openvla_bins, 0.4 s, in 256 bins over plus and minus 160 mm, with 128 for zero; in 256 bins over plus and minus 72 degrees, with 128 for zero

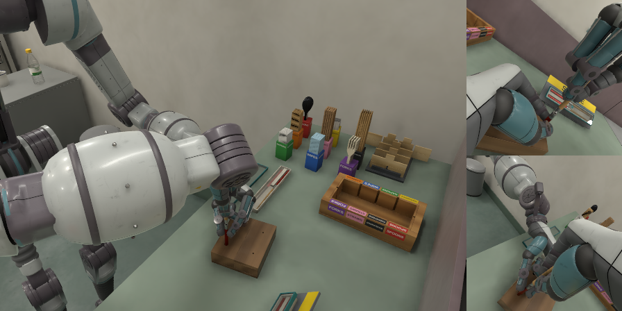R -14 112 772, 1 81 59, 14 -58 80, 0, tips 23 46 153, 25 68 155, 9 56 78. L -14 175 823, -21 82 -54, -97 -12 19, 0, tips 21 -45 153, 25 -69 155, 9 -55 80. Camera 706, 0 -81 -58

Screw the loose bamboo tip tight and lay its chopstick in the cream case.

128 131 129 128 128 128 0 128 128 128 128 128 128 128 128 128 128 128 128 128 128 128 0 128 128 128 128 128 128 128 128 128
